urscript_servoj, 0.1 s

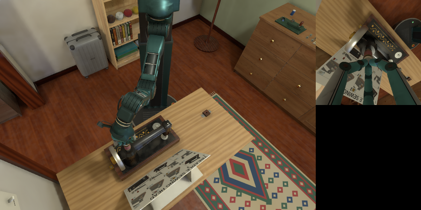R joints 17 61 77 -20 -101 -159, 622 -217 326, 1 0 -100, -67 74 0, 5, tips 0 -11 152, 10 6 153, -9 5 152. Torso joints 625. Base. Camera 950 -125 1113, -54 8 -84, 10 99 3
servoj([0.2897, 1.0648, 1.3525, -0.3552, -1.7713, -2.7805])
rq_move(247)
set_thumb([0.000, -0.011, 0.152])
set_index([0.010, 0.006, 0.153])
set_middle([-0.009, 0.005, 0.152])
set_torso([0.625])
set_base([0.000, 0.000, 0.0000])

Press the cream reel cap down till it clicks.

servoj([0.2912, 1.0473, 1.3382, -0.3530, -1.7460, -2.7717])
rq_move(246)
set_thumb([0.000, -0.010, 0.153])
set_middle([-0.009, 0.006, 0.153])
set_base([0.000, 0.000, -0.0001])
